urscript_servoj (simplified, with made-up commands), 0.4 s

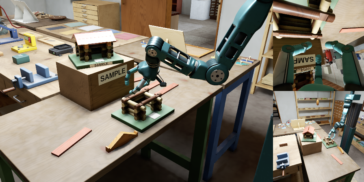R joints -37 15 104 -31 -111 -42, 490 228 160, 54 30 -79, 12 89 43, 42, tips 0 -30 152, 26 15 152, -25 14 152. Torso joints 824. Base. Camera -219 984 648, 60 -67 -44, -74 -67 1
servoj([-0.6420, 0.2580, 1.8131, -0.5332, -1.9457, -0.7374])
rq_move(182)
set_thumb([0.000, -0.030, 0.152])
set_index([0.026, 0.015, 0.152])
set_middle([-0.025, 0.014, 0.152])
set_torso([0.824])
set_base([0.000, 0.000, 0.0000])

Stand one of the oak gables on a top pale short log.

servoj([-0.6296, 0.1658, 1.9113, -0.0350, -1.8964, -0.0420])
rq_move(181)
set_middle([-0.025, 0.015, 0.152])
set_base([0.000, 0.000, -0.0001])
